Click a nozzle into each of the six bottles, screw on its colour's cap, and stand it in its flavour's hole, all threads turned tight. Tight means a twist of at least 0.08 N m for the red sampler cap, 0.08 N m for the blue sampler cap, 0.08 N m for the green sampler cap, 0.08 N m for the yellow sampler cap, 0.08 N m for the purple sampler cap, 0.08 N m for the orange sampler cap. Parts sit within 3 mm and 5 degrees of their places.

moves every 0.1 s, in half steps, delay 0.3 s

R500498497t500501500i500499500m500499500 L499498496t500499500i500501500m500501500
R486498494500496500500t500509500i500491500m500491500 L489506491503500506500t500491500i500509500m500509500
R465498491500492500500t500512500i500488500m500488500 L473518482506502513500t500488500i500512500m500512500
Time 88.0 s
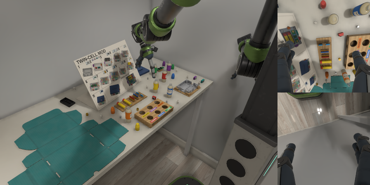C534 R659651505500600500440500580126t500425646i512574647m488574647e616591439 L510640512500600500560500420126t500575645i512426647m488426647e514557445

R431498487500482500500t500511500i500489500m500489500 L447534465511506527500t500489500i500511500m500511500
R400498482500470500500t500510499i500490499m500490499 L421546448516510539500t500489500i500511500m500511500
R371498476500456500500t500511500i500489500m500489500 L399550430520514552500t500489500i500511500m500511500
R353498474501444501500t500511500i500489500m500489500 L383546415525520561500t500489500i500511500m500511500
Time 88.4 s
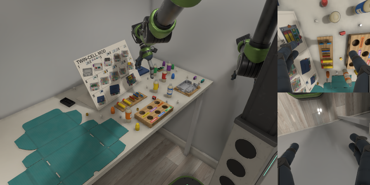C534 R656651505500600500438500579111t500435646i512563647m488563647e616591438 L508641511496600501559503420112t500565646i512436647m488436647e515559444

R344498471501432501500t500512500i500488500m500488500 L375536400526528568500t500489500i500511500m500511500
R344500471501422501500t500511500i500489500m500489500 L373524389527538575500t500489500i500511500m500511500
R343500472501414501500t500511500i500489500m500489500 L379508375524548581500t500489500i500511500m500511500
R340500472500412503500t500511500i500488500m500488500 L388492364523560585500t500489500i500511500m500511500
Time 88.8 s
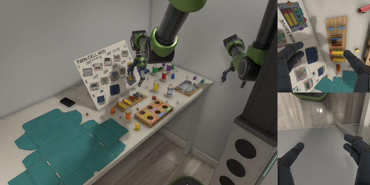C534 R637651502501600500422501563086t500448646i512551647m488551647e615591429 L492649501472595513549526417087t500553646i512449647m488449647e516573428

R337500472500410503500t500512500i500488500m500488500 L409478358517572587500t500499500i500501500m500501500
R334502472500412503500t500512500i500488500m500488500 L437468352511582590500t500487498i500510499m500510499
R333508470500414503500t500512500i500488500m500488500 L476466354503592587500t500496500i500504500m500504500
R333518470499416501500t500503500i500499500m500499500 L513470356496598585500t500495500i500505500m500505500
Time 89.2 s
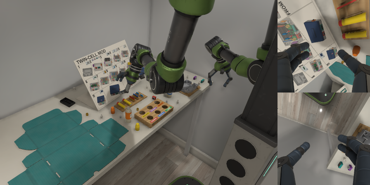C534 R613651498501600500403501524059t500461646i512537647m488537647e622589421 L472651484443574536512551414061t500540646i512461647m488461647e522587400

R337530472499420501500t500514496i500489497m500489497 L551482362486602580500t500487497i500510498m500510498
R340544472499426501500t500505500i500495500m500495500 L583494368478602574500t500499500i500501500m500501500
R351554475500436503500t500504500 L604510379473596565500t500503500
R367560478500446503500t500506499i500496499m500496499 L609522394472586555500
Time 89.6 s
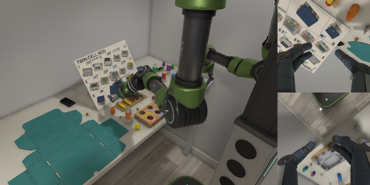C534 R588652494501600500402501479039t500472646i512528647m488528647e628590426 L467645462440546566451544425050t500534646i512466647m488466647e531591363

R395560482500460503500t500522491i500483494m500483494 L593534416475568541500
R427556488500474503500t500499500i500499500m500499500 L571540441482548527500
R456544494t500492503i500504502m500504502 L544536465489528515500
Rt500487505 L525522483
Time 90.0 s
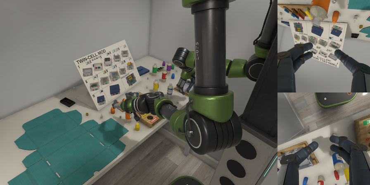C534 R565660491501600500415501447022t500481644i512520646m488520646e623591435 L482646445463539584411511456049t500534645i512467647m488467647e540582335

hold
R499504499499498501500
R501500499
L501500499
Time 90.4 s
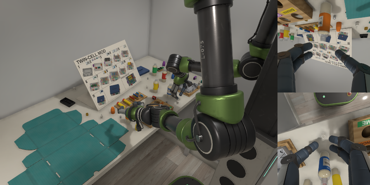C534 R558667490500600500420501441024t500479645i512520646m488520646e618591439 L489651439474542587404500471050t500534645i512467647m488467647e543579329

hold
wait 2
R501518501 L500512506
R503536503 L498526513
R501552504 L496544520
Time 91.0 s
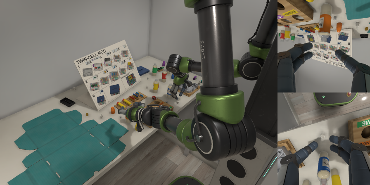C534 R558667489500600500420500440026t500478646i512521647m488521647e618591439 L489651439474542587404500471050t500534645i512467647m488467647e542578328

R501554504 L496556525
R501542501 L496564528
L496566528
L495558524
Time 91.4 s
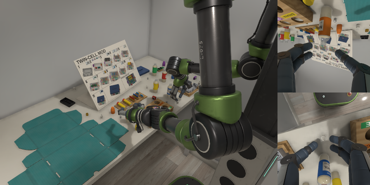C534 R558671490500600500420500440026t500478646i512521647m488521647e617591440 L489654440474542587404500471050t500534645i512467647m488467647e541580331

L496544517
L498528510
hold
hold
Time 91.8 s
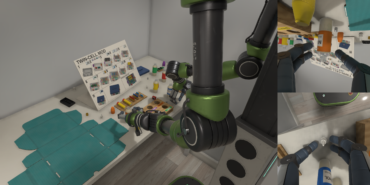C534 R558677490500600500420500440026t500478646i512521647m488521647e615591440 L488664445474542587404500471050t500534645i512467647m488467647e538584339

hold
hold
Rt500508500i500494501m500495500
Rt500508501i500495501
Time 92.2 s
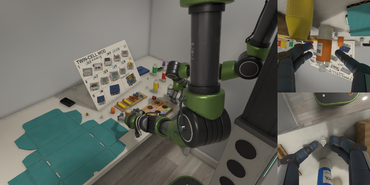C534 R558677490500600500420500440026t500478646i512521647m488521647e615591440 L488668446474542587404500471050t500534645i512467647m488467647e537585342

Rt500508500i500495501m500496500
Rt500506500i500493500
Ri500493499
Ri500493499
Ri500494499
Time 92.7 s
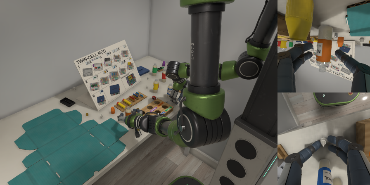C534 R558677490500600500420500440013t500486646i512516648m488517647e615591440 L488668446474542587404500471050t500534645i512467647m488467647e537585342

Rt500503499i500492498
Rt500504498i500491497
Rt500505497i500490496
Rt500506496i500489495
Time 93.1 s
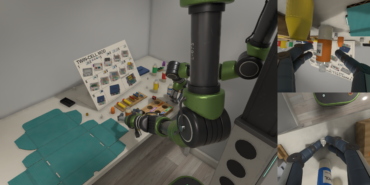C534 R558677490500600500420500440009t500488646i512511648m488516647e615591440 L488668446474542587404500471050t500534645i512467647m488467647e537585342

Rt500507496
Rt500508497
hold
Lt500496500i500504500m500504500
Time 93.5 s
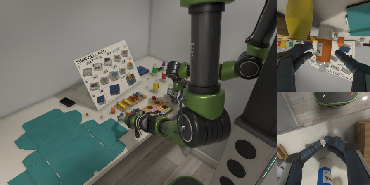C534 R558677490500600500420500440007t500488645i512509647m488516647e615591440 L488668446474542587404500471050t500534645i512467647m488467647e537585342

L500498500499500501500i500505500m500505500
L500498500499502501500t500496500i500505500m500505500
L500498500498502504500t500496500i500505500m500505500
R500496500 L501500499t500496500i500505500m500505500
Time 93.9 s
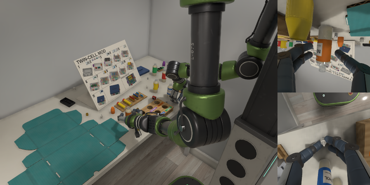C534 R558677490500600500420500440007t500489645i512510647m488516647e615591440 L488668446474542587404500471047t500533645i512469647m488469647e537585342

R500478500501502501500 Lt500496500i500505500m500505500
R501456499503508506500 L501500499500500500500t500496500i500505500m500505500
R504434499506526522500 Lt500496500i500505500m500505500
R506424497509546540500 L501498499500500500500t500496500i500505500m500505500
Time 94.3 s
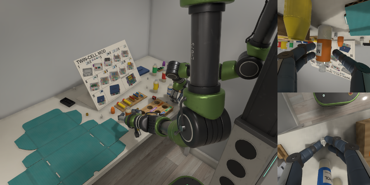C534 R558676490500600500420500440007t500489645i512510647m488516647e615591440 L487668446474542587404498472036t500528645i512475647m488475647e537585342

R507420496510568556500 Lt500496500i500501500m500505500
R509420495509582564500 L503494500500500500500t500501500m500505500
R509422495508592566500 L504478502t500495498i500505498m500504498
R506426495505596563500 L508458509t500488496i500511497m500508497
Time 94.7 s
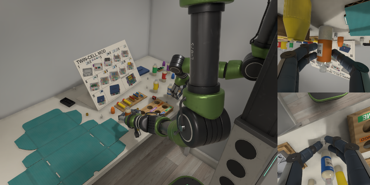C534 R558667490488599504413491452007t500489645i512510647m488516647e620591438 L487668446474542587404498472028t500525645i512479647m488480647e537585342

R504432496500600559500 L521438529501502499500t500482494i500513496m500511496
R503438494497602556500 L538430554m500511496
R502440496492606551500 L561440582500506500500t500485495m500512496
R502438496486606547500 L581460602499508499500i500513496
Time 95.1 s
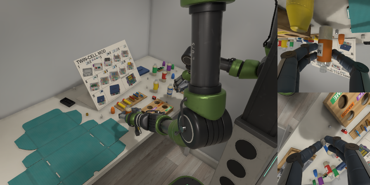C534 R558655490461590521408461495007t500489645i512510647m488516647e632589429 L488664447474542587404498472026t500523645i512480646m488481646e537585341

R500440497481608542500 L599480610499510499500
R500442497475608538500 L611492608499510499500
R499440499470608532500 L619498602499510499500
R499436501463608528500 L627498596499510499500
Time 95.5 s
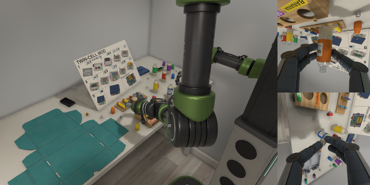C534 R558646490455579541433440543007t500489645i512510647m488516647e639587422 L497656459476542588403499474025t500523645i512480646m488481646e530585341

R497434503456606523500 L633498587499510499500
R496440504451604517500 L638498578499512499500
R494458508444602513500 L641500569499512499500
R491482514439600507500 L644504561499510499500
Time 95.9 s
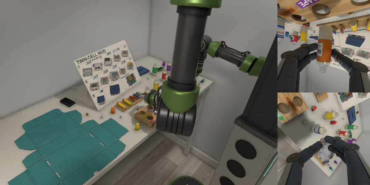C534 R558636490469580551479441578007t500489645i512510647m488516647e640586421 L515655475481543588402499479025t500523645i512480646m488481646e523589354

R492520515432596502500 L645516553499510499500
R494556514429590499500 L639532544499508499500
R498580510432576497500 L616552533499508499500
R500588506442562496500 L590564522
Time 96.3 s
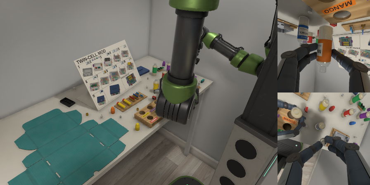C534 R557631491488592538530467590007t500489645i512510647m488516647e631589425 L536655486486543589401500484025t500523645i512480646m488481646e526591369

R501580501462540497500 L555558510
R501566499479522498500 L528542501
R500544497 L510524499
hold
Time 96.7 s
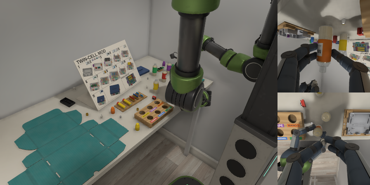C534 R557642493499600506564496577007t500489645i512510647m488516647e622591433 L554663491489543589401500488025t500523645i512480646m488481646e535591384

hold
R500502497
hold
hold
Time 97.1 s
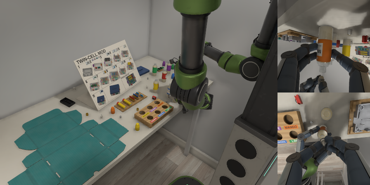C534 R557649492500600500569500573007t500489645i512510647m488516647e620591435 L556668491489544589401500488025t500523645i512480646m488481646e540589390

hold
hold
hold
R500498494
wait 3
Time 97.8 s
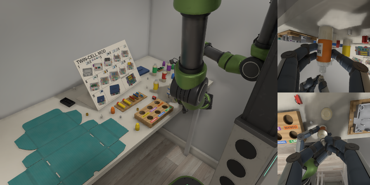C534 R557650492500600500569500573007t500489645i512510647m488516647e620591435 L556668492490544589401500488025t500523645i512480646m488481646e540589390

hold
R497504497510500496500
R496510496519500494500
R495514494
R497512494
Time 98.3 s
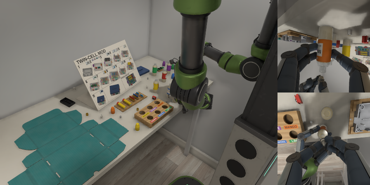C534 R557650492500600500569500573007t500489645i512510647m488516647e620591435 L556668492490544589401500488025t500523645i512480646m488481646e540589390

R499508496
hold
R501502499
hold
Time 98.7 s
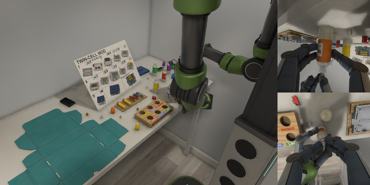C534 R557651492502600508569493572007t500489645i512510647m488516647e622591433 L556668492490544589401500488025t500523645i512480646m488481646e540589390

R501500499501500499500
hold
hold
hold
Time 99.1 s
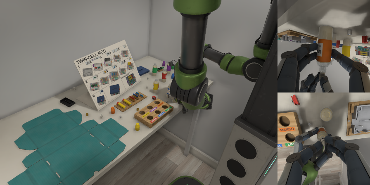C534 R557652492503600508568492572007t500489645i512510647m488516647e622591433 L556668492490544589401500488025t500523645i512480646m488481646e540589390

Rt500492500i500506500m500507500
Rt500491501m500510502
Rt500483504i500512503m500512502
Rt500483504i500512503m500512502
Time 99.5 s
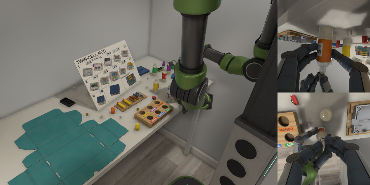C534 R557652492503600509568491572007t500489645i512510647m488516647e622591433 L556668492490544589401500488025t500523645i512480646m488481646e540589390

Rt500483503i500512503m500512502
Rt500483501i500512502m500512501
Rt500482501i500512502m500512501
Rt500482499i500512501m500512500
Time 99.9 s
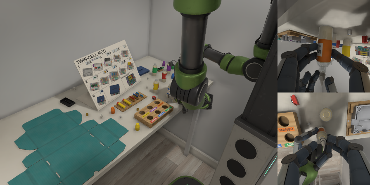C534 R557652492503600509568491572033t500474648i512520649m488528649e622591433 L556668492490544589401500488025t500523645i512480646m488481646e540589390

Rt500484499i500512501m500512500
Rt500486499i500513500m500512499
Rt500490499i500513499m500512498
Rt500492499i500513499m500511498
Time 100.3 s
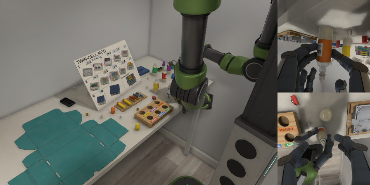C534 R557652492503600509568491572069t500453650i512534652m488542650e622591433 L556668492490544589401500488025t500523645i512480646m488481646e540589390

Rt500492499i500513499m500508499
Rt500493499i500513498m500505500
R500500497500502500500t500489497i500521495m500511499
R499502499499514501500t500492498m500511499
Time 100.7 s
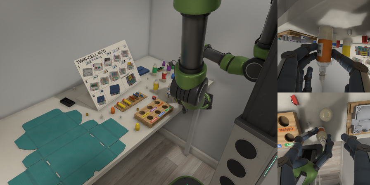C534 R557652492503600509568491572097t500438648i512549651m488556649e622591433 L556668492490544589401500488025t500523645i512480646m488481646e540589390

R497504500496530504500m500511499
R496508501494550505500m500506499
R494514503490564507500
R494520503490570507500
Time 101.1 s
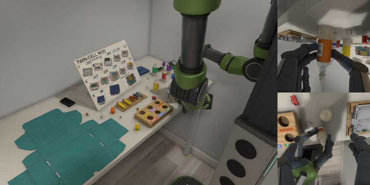C534 R557652492503600509569492571124t500427646i512570648m488568648e622591433 L556668492490544589401500488025t500523645i512480646m488481646e540589390

R496530501490568507500
R497556500494550505500
R499578499
R500582500
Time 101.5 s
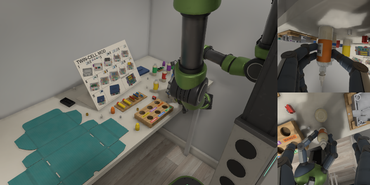C534 R556654492502600503587496549126t500425645i512574647m488574647e623591431 L556668492490544589401500488025t500523645i512480646m488481646e540589390

R501572499
R501554499
R502540496
R500530497
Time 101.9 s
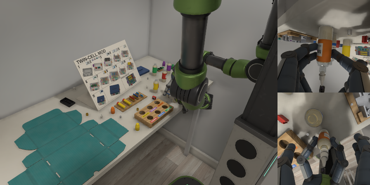C534 R556664493500600500596500529126t500425645i512574646m488574647e623591431 L556668492490544589401500488025t500523645i512480646m488481646e540589390

R502522496
R503518497
R504516496
hold
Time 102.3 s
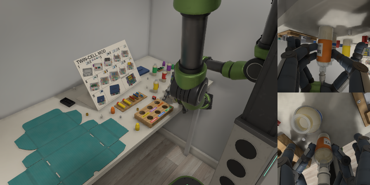C534 R556672493500600500596500529126t500425645i512574646m488574647e622591432 L556668492490544589401500488025t500523645i512480646m488481646e540589390

hold
hold
hold
R503512497
